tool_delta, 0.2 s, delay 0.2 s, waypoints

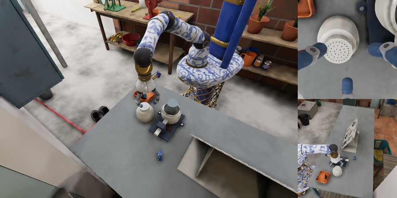R -40 583 491, 0 100 -7, 27 -6 -96, 65, tips 0 -40 147, 35 20 146, -35 20 146. Camera 716, -4 76 65, 100 5 0

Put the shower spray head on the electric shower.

R484492520507503487501i500500500m500500500
